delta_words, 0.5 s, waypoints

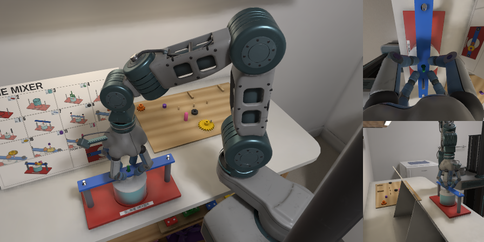R -111 603 472, 0 100 0, 34 0 94, 36, tips 0 -28 156, 27 0 156, 0 27 156, -28 0 156. Base. Camera 736, 4 66 75, 100 -6 0

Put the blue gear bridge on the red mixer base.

R down 3 away 2 tipaway 0 close 14t500517492i473500485m500474486r527500485 B500500500
